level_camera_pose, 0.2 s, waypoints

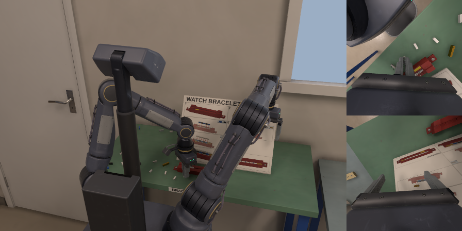R 349 705 1154, 0 100 0, -85 0 52, 110. L 26 854 1089, 0 100 0, -42 0 91, 5. Base. Camera 887, -2 47 88, 100 3 0
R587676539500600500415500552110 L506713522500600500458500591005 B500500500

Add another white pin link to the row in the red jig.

L507709523500600500471500596000
